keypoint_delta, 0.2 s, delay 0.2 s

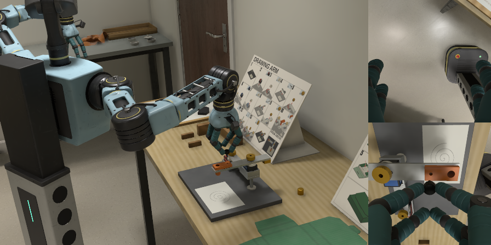R 70 661 1300, -2 100 9, -94 1 -33, 12, tips 18 -14 130, 19 14 130, -19 8 128, -19 -8 128. L -527 540 2042, 0 100 0, 77 0 -64, 112, tips 19 66 131, 19 -66 131, -19 -66 131, -19 66 131. Base. Camera 830, -3 40 91, 100 8 0

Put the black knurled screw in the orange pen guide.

R500500497487501494509500502t500504499i500493498m500500500r500500500 L501500500 B500500500
